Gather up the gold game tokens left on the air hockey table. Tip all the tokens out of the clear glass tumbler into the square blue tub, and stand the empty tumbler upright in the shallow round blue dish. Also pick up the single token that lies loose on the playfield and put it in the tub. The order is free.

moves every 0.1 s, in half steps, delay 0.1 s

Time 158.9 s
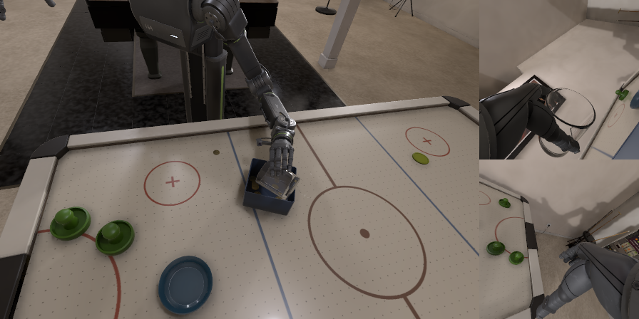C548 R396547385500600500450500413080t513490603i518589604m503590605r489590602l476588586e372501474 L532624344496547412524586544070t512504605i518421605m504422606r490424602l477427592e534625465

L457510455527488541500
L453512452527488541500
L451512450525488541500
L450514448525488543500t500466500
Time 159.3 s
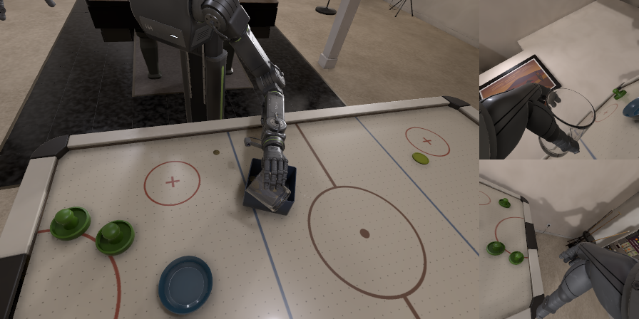C548 R396547385500600500450500413080t513490603i518589604m503590605r489590602l476588586e372501474 L525626336489557419501582558070t512504605i518421605m504422606r490424602l477427592e543618457

L450514446525488543500
L448514444525488543500
L446514441523488543500e500478415
L445514439523488545500e488486414
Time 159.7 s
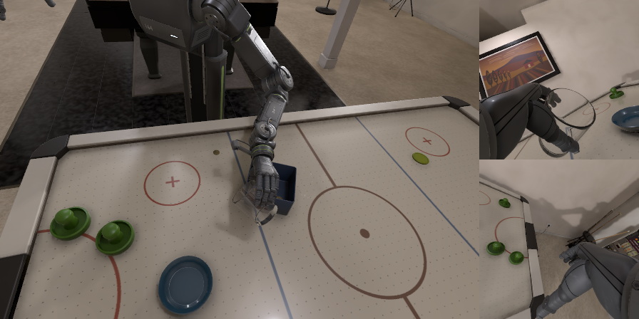C548 R396547385500600500450500413080t513490603i518589604m503590605r489590602l476588586e372501474 L517629327480564426479571568070t512504605i518422605m504422606r490424602l477427592e545614445

L443514437521488545500e476492415
L441514435521488545500t501466501r500504500
L439512434521488547500
L435514432519490546500
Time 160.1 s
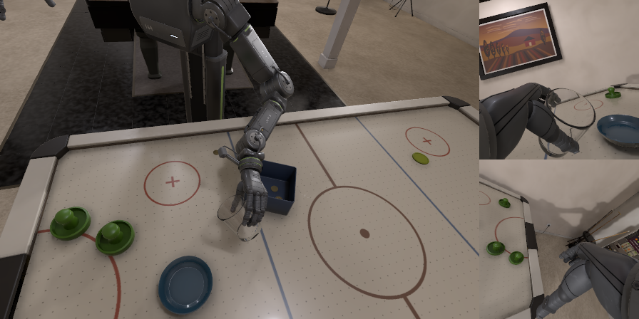C548 R396547385500600500450500413080t513490603i518589604m503590605r489590602l476588586e372501474 L508632317468567433459554573070t512505605i518422605m504422606r490424602l477427592e540614432

L436514430519488546500
L432516428517488546500t502466501
L430516425516488548500
L428516425515490548500
